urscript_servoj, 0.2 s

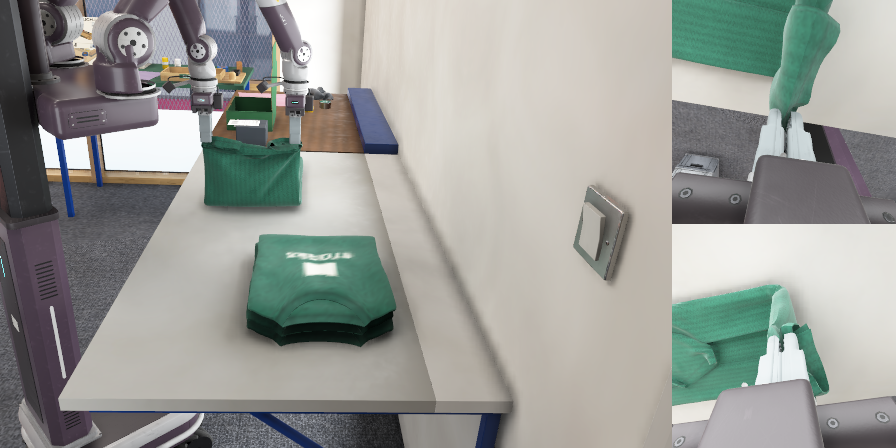R joints 7 37 25 87 0 31 34, 483 -243 207, 0 0 -100, -67 -75 -1, 3. L joints -48 31 26 101 0 22 7, 306 -90 204, 0 0 -100, -66 -76 0, 7. Torso joints 852. Base. Camera -475 -1371 632, 64 64 -41, 72 -69 5
servoj([0.1236, 0.6521, 0.4313, 1.5101, 0.0032, 0.5428, 0.6014]) # right
rq_move(247) # right
servoj([-0.8455, 0.5465, 0.4558, 1.7573, 0.0026, 0.3768, 0.1281]) # left
rq_move(236) # left
set_torso([0.852])
set_base([0.000, 0.000, 0.0000])

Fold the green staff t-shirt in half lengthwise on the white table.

servoj([0.1241, 0.6553, 0.4300, 1.5066, 0.0026, 0.5451, 0.6018]) # right
rq_move(240) # right
servoj([-0.8445, 0.5487, 0.4548, 1.7548, 0.0054, 0.3786, 0.1243]) # left
set_base([0.037, 0.040, -0.0001])
